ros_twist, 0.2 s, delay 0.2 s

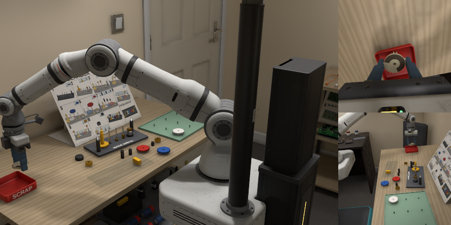R 668 326 844, -1 0 -100, -99 15 0, 50. Base. Camera -466 941 1511, 57 -73 -37, -79 -61 0

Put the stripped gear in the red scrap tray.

twist: {linear: {x: -0.001, y: 0.033, z: -0.007}, angular: {x: 0.00, y: 0.00, z: 0.00}}
gripper: {position: 0.040}
cmd_vel: {linear: {x: 0.000, y: 0.000}, angular: {z: 0.00}}
